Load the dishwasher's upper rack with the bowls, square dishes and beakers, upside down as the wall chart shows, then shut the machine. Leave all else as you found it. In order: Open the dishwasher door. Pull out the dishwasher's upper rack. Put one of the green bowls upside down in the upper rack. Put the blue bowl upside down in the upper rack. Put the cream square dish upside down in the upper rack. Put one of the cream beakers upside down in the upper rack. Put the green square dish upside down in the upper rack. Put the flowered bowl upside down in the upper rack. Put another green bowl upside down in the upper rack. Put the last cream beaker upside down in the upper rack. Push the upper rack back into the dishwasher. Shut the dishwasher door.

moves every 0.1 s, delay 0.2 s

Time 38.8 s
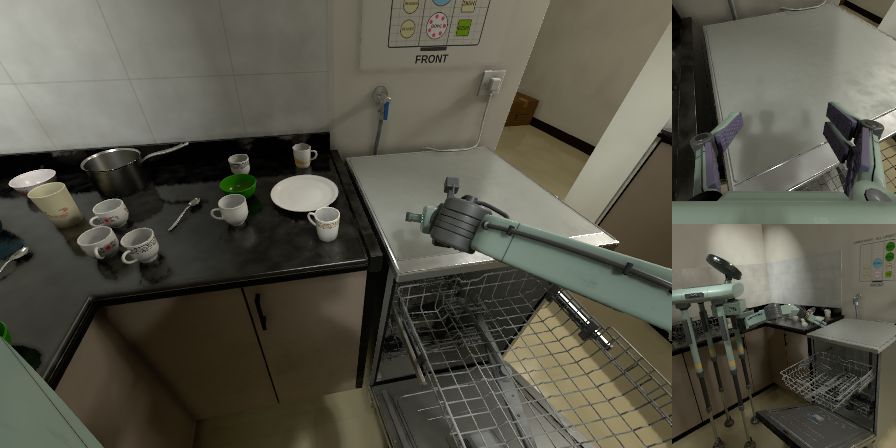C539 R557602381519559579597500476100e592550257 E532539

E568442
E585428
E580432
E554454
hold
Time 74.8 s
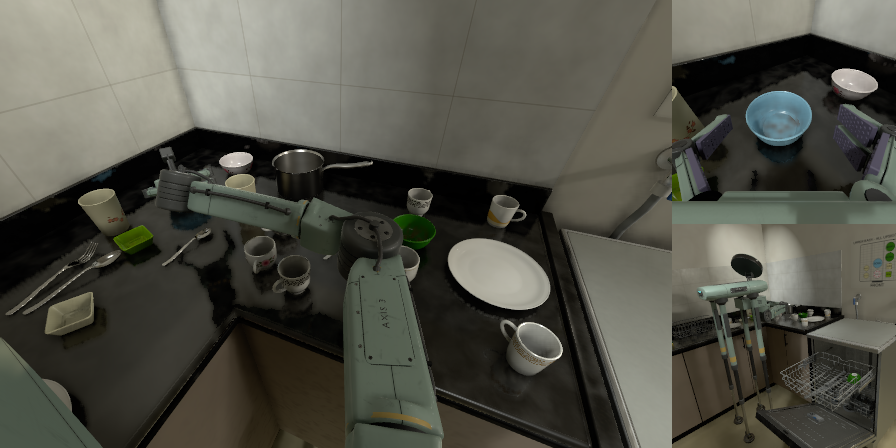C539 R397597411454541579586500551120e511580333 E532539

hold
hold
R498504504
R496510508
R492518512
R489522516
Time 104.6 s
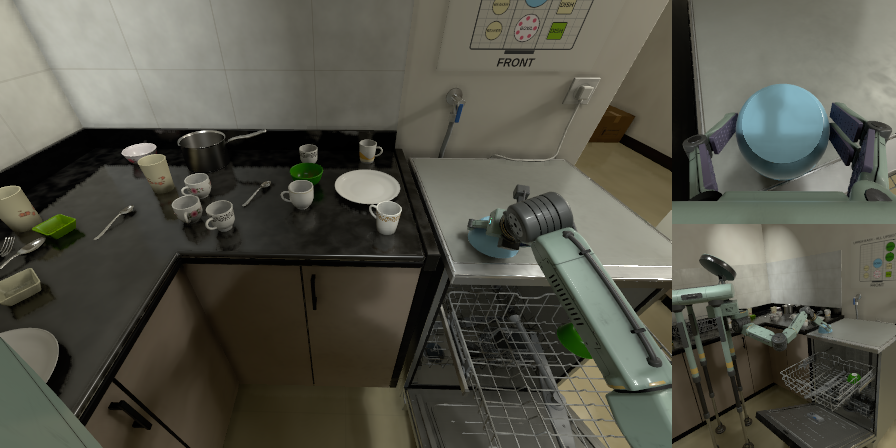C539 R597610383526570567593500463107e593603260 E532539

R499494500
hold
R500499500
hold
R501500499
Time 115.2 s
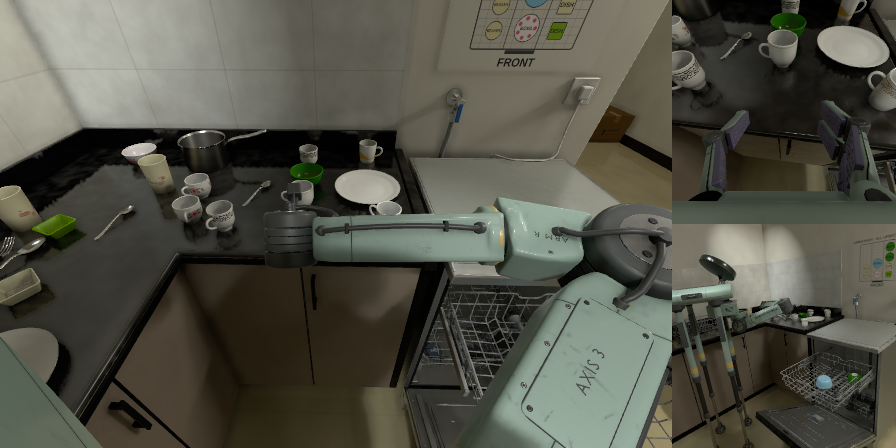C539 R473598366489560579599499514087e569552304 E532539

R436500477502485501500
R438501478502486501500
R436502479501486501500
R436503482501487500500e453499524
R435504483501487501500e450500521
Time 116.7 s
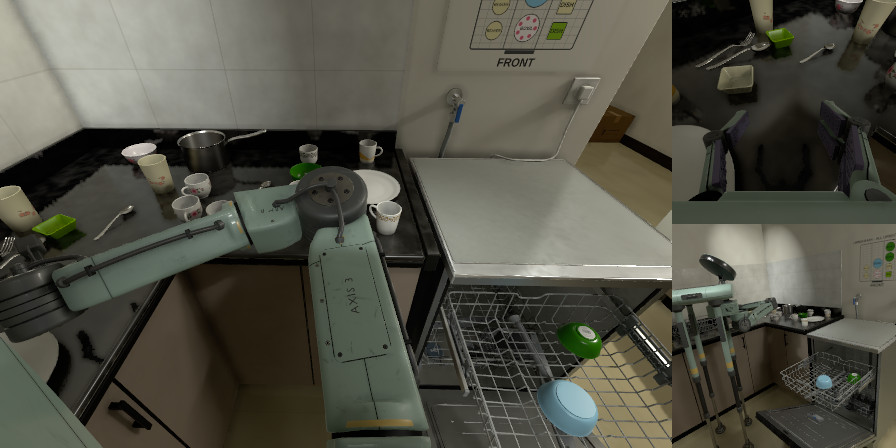C539 R368603334440555557568499573087e492558329 E532539

R463502487500494501500
R475501492
R489500497
R497500499500499501500
hold
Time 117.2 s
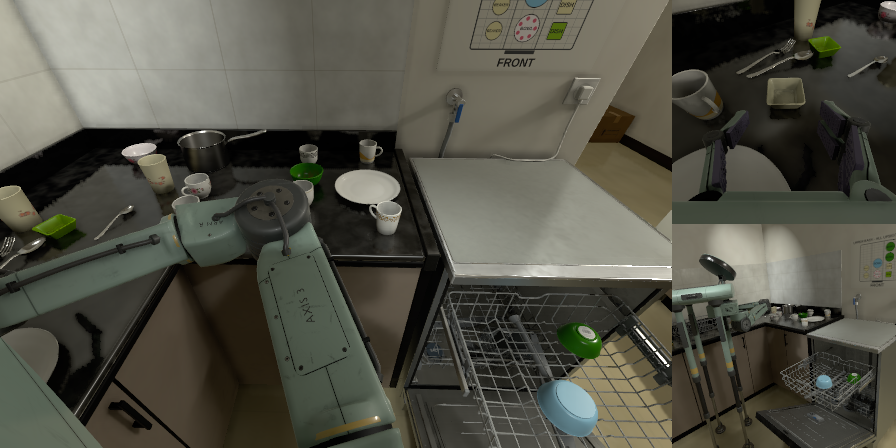C539 R353603328435555553563500577087e478561326 E532539

hold
R497503504
R493507508
R488513514500499499500
R483516518
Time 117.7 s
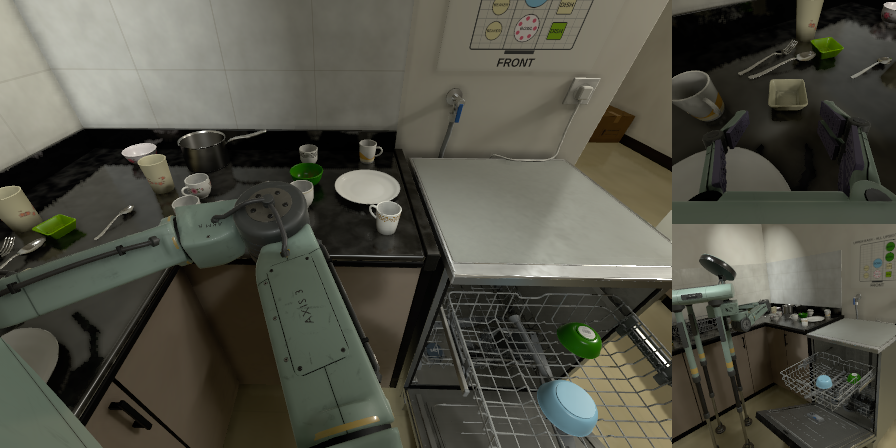C539 R351605331435554553563500578087e477562326 E532539

R481516519500499500500
R481513518
R484508515
R487504510500499501477
R492502506
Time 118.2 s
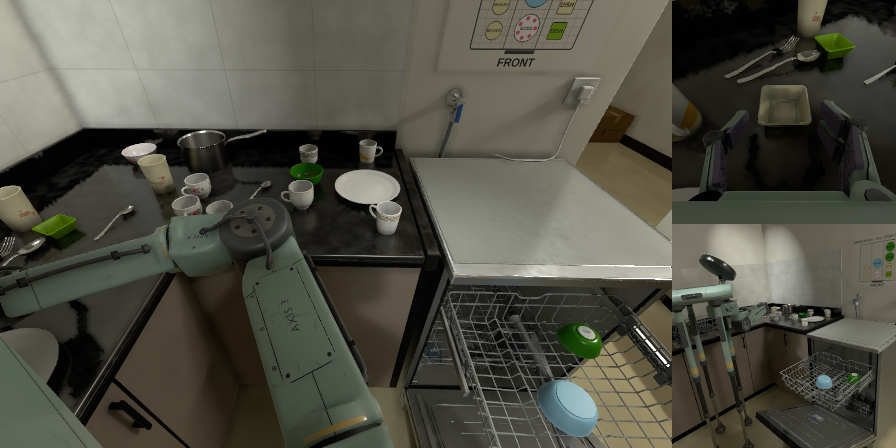C539 R343612339434555552562500579087e471568325 E532539

R496501503500500500500
hold
hold
hold
hold
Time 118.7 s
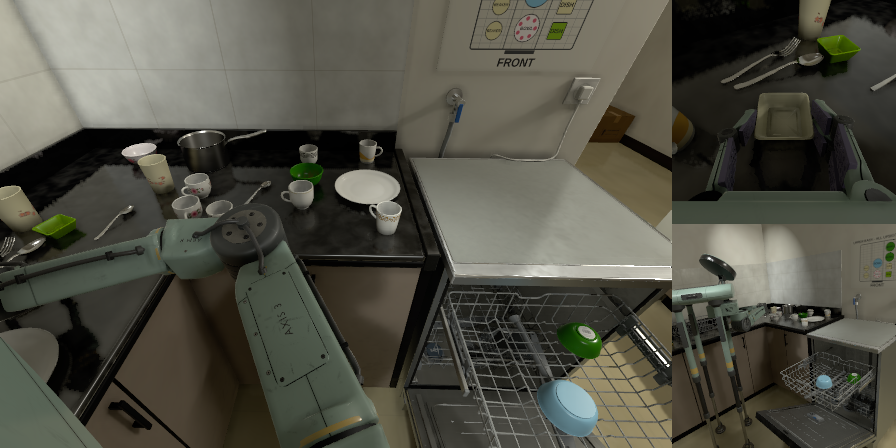C539 R341612341434555551561500579067e470569324 E532539

R500500500500500500496
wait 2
R500498500
R500492500
R500485500e502489499
R500478500e501485498
R500475500e501486498
R500478500e501488498
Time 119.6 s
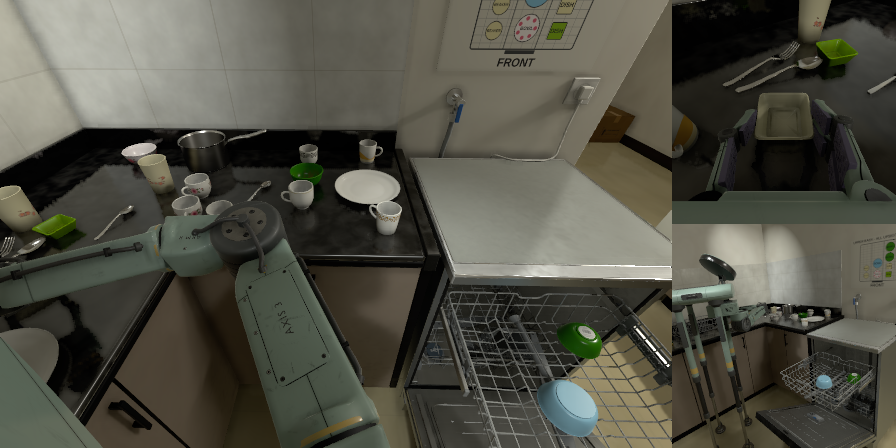C539 R341608341434555551561500579067e470565324 E532539

R500485500
R500492500
hold
hold
hold
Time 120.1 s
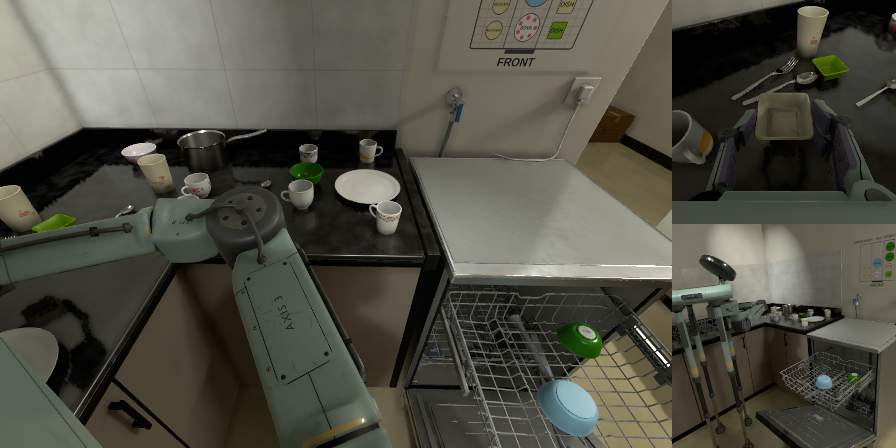C539 R341599341434555551561500579067e470561323 E532539

R507499503499502502500
R516496506498504503500
R529493511496506505500
R540490514494509507500
R549489518493511509500
R555487520492513510500e550499512
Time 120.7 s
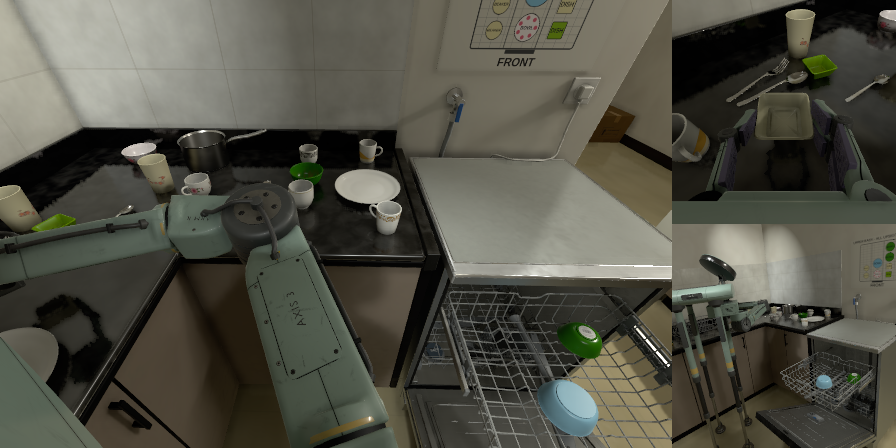C539 R349597344434553554566507574067e481561327 E532539

R557487521492513511500
R558487520492514511500
R559488518491514512500
R559489515491514513500
R560491513492514513500
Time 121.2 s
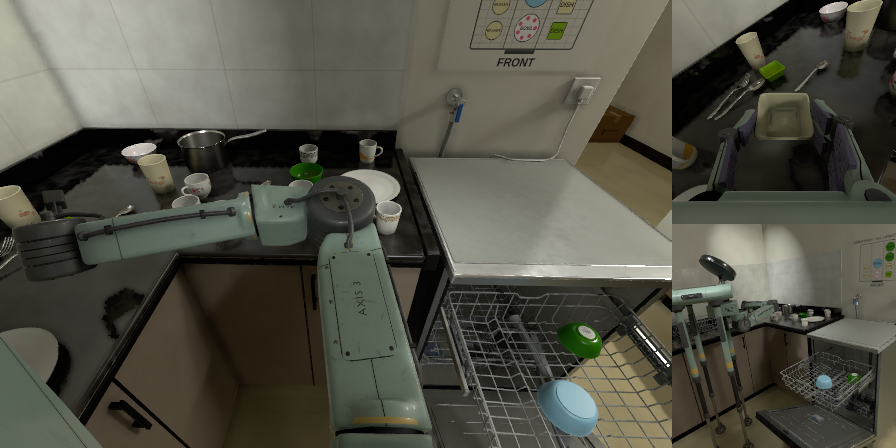C539 R379590354438549561578531555067e509564332 E532539

R561493511492515513500
R562493510491515514500
R561494510491515515500e552518487
R562495511492516516500
R561497512492516517500
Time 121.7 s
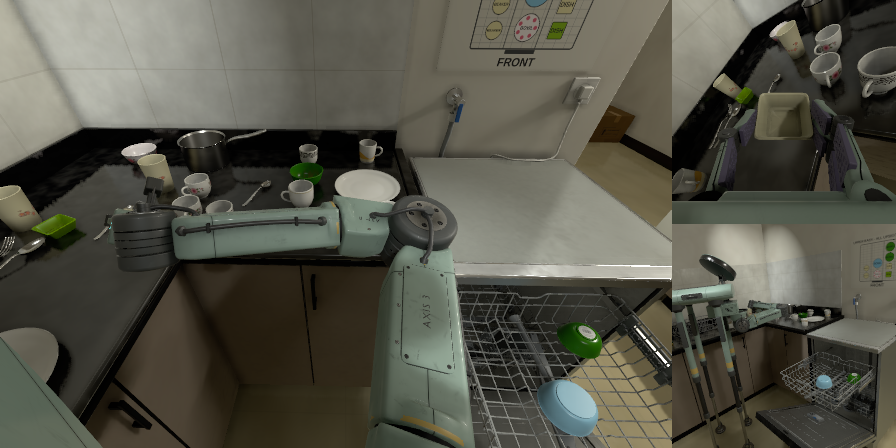C539 R411586360443544570578557527067e537573328 E532539

R561499513491517519500
R561499515492517520500
R560500516492517520500
R561500518492517521500
R559500519493517521500
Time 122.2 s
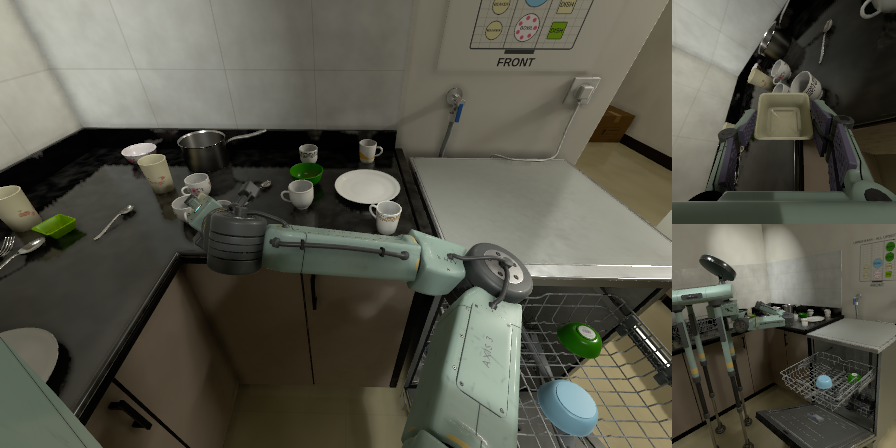C539 R443584367452537579557582497067e561590315 E532539

R560500521494517522500
R560500520494516522500
R560500518495516522500
R560500514495516522500
R562500511496516524500
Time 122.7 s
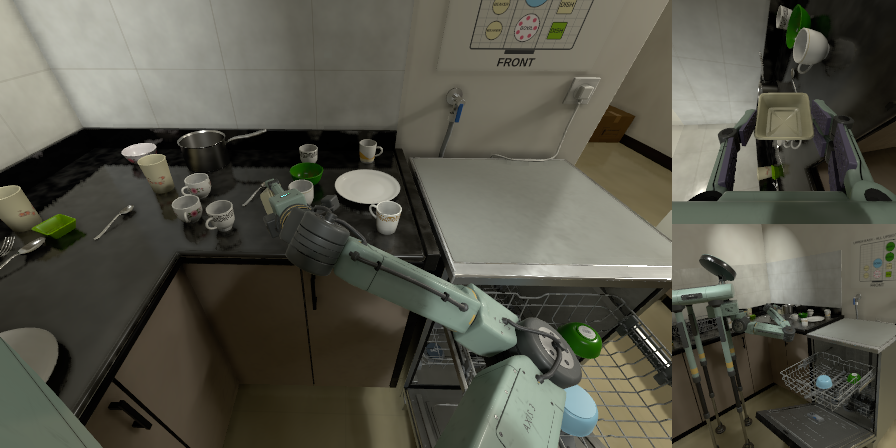C539 R475584377463530588517595474067e573611296 E532539

R561500508497515524500
R563500505498515524500e500534463
R563500501498515524500e497532463
R563501498499515525500e492532465
R562502496500514526500
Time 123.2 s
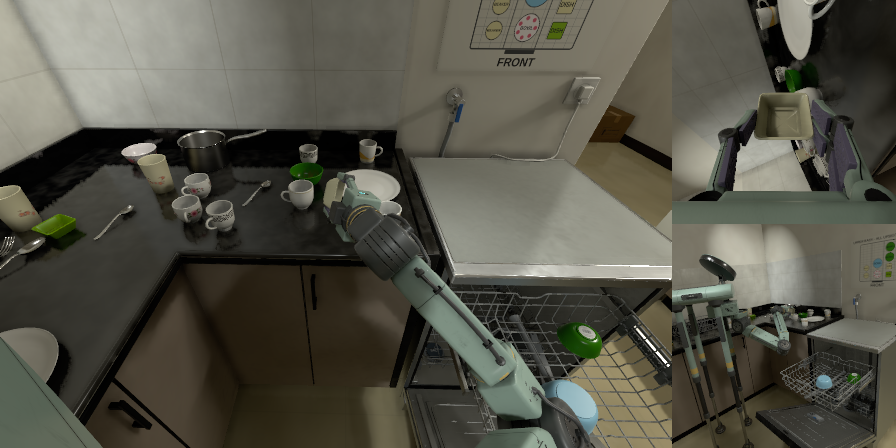C539 R511584381478522595463588471067e574630276 E532539

R562504495500514526500
R562507494501514526500
R561511494502513525500
R560514495503512524500
R560516496503512524500
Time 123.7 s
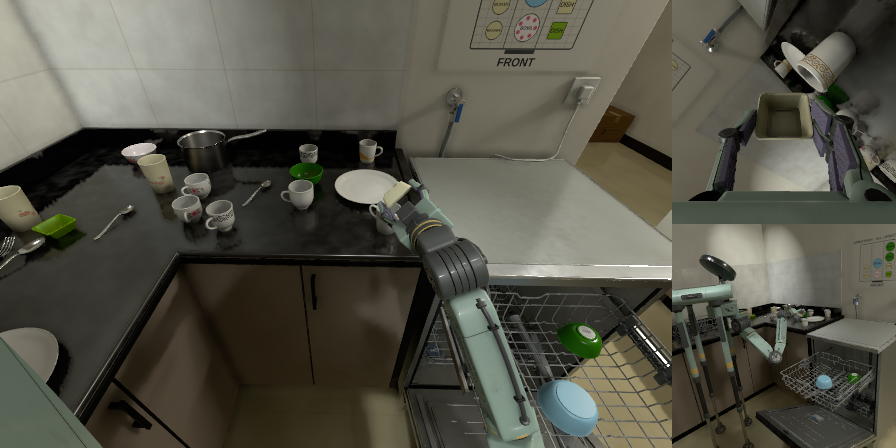C539 R540587378492515599424563484067e565647261 E532539

R559518497504511523500
R559520498504510521500e483513487
R558520500504508519500
R559521500505508518500
R552522500505507516500
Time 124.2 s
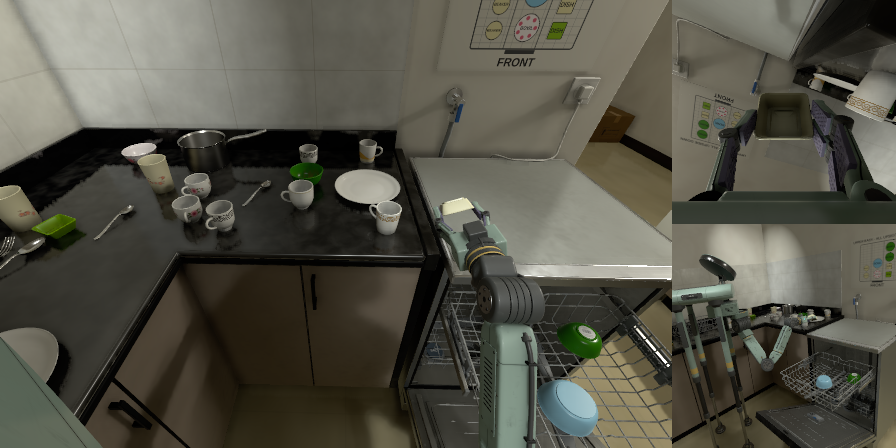C539 R572596377507508599404527504067e555656253 E532539

R545523500504507514500
R531524500502505510500
R520524500501503506500
R508522500501502503500
R502519500
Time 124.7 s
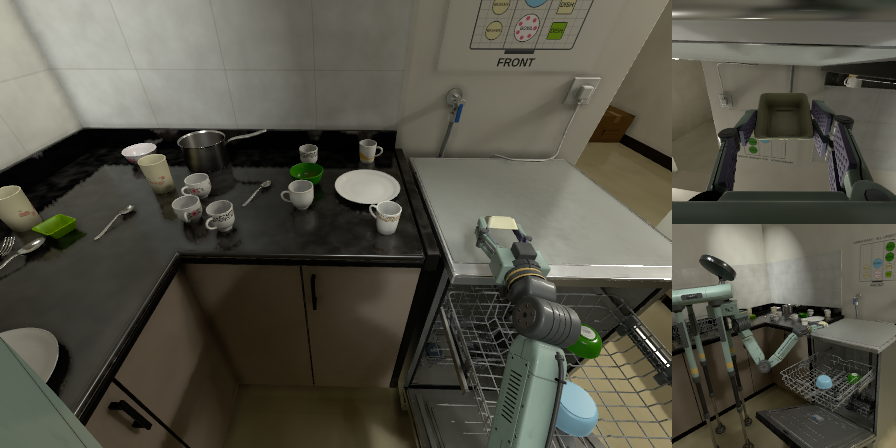C539 R596609377516504599401501516067e550659251 E532539

R499515501
R500510500
R500505500
hold
hold
